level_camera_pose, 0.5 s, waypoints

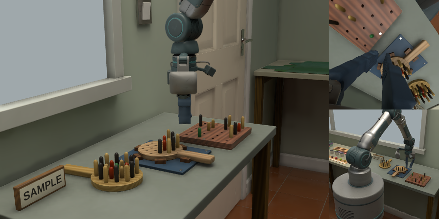R 50 295 1057, 0 100 -1, -8 -1 -100, 16. Base. Camera 1200, 0 25 97, 100 2 0
R512574514500600499492499400016 B500500500

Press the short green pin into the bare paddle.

R520577525500600500486500401016 B501500500
